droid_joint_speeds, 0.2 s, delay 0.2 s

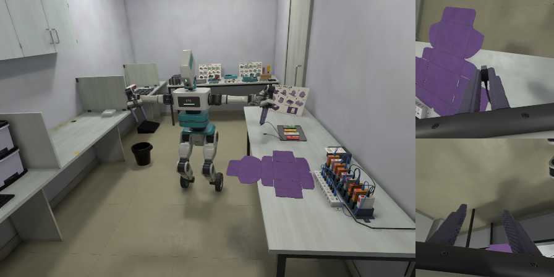R joints 105 86 -79 109 -63 83 152, 427 -330 212, 33 47 -82, -82 57 0, 70. L joints 115 95 -83 71 -80 95 -87, 397 647 210, 52 -19 -83, -80 -45 -40, 15. Torso joints 241. Base. Camera 2152 694 860, -88 -24 -40, -24 97 -6

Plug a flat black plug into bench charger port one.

[0.00, 0.00, 0.00, 0.00, 0.00, 0.00, 0.00, 0.45, 0.08, -0.79, 0.09, -0.05, -0.46, 0.24, -0.47, 1.00, 0.000, 0.000, 0.000, 0.00]
